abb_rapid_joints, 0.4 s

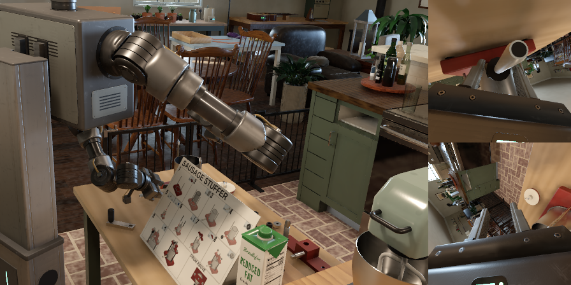R joints 38 51 -70 132 3 -79 -16, 523 -244 319, 82 0 -58, -58 0 -82, 41. L joints 35 -3 -128 69 71 -71 25, 435 -26 61, 84 -4 -54, 34 82 46, 56. Torso joints 928. Base. Camera -721 -1045 852, 77 53 -36, 59 -80 7
T_ROB_R: MoveAbsJ [38.3,50.6,-69.8,131.9,3.4,-79.4,-16.2], vmax, fine, tool0;
T_ROB_R: g_MoveTo 40.5;
T_ROB_L: MoveAbsJ [34.6,-3.0,-128.1,69.2,70.7,-71.5,24.8], vmax, fine, tool0;
T_ROB_L: g_MoveTo 55.5;
Set_torso [927.7];
Set_base [0.0,0.0,0.0];

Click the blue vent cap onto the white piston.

T_ROB_R: MoveAbsJ [34.9,70.4,-68.4,135.2,-2.5,-64.2,-4.9], vmax, fine, tool0;
T_ROB_L: MoveAbsJ [36.9,15.2,-120.5,96.3,61.5,-58.2,42.7], vmax, fine, tool0;
Set_base [0.1,0.0,0.0];
